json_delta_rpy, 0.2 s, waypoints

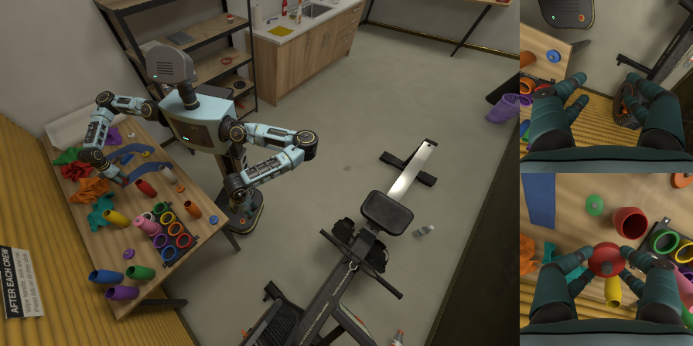R 373 -408 1016, 1 -1 -100, 0 100 -1, 32, tips 19 -24 130, 19 25 131, -19 25 130, -19 -24 130. L 329 333 1102, 0 1 -100, 0 100 1, 52, tips 19 34 131, 19 -34 131, -19 -34 131, -19 34 131. Base. Camera 583 554 1869, -50 -24 -83, -37 93 -5

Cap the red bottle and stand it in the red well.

{"right": {"position": {"x": -19.5, "y": 39.8, "z": 20.3}, "rotation": {"roll": 0.4, "pitch": 0.4, "yaw": 0.0}, "grip": 0.15, "thumb": {"thumb_x": -1.0, "thumb_y": 26.4, "thumb_z": -10.9}, "index": {"index_x": 1.0, "index_y": -41.9, "index_z": -23.9}, "middle": {"middle_x": 1.0, "middle_y": -41.9, "middle_z": -23.0}, "ring": {"ring_x": 0.5, "ring_y": 40.8, "ring_z": -22.4}}, "left": {"position": {"x": 0.1, "y": -0.1, "z": 0.1}, "index": {"index_x": 0.0, "index_y": 0.1, "index_z": 0.3}, "middle": {"middle_x": 0.0, "middle_y": 0.1, "middle_z": 0.1}, "ring": {"ring_x": 0.0, "ring_y": 0.3, "ring_z": 0.4}}, "base": {"forward": 0.1, "left": -0.2, "turn_left": 0.0}}
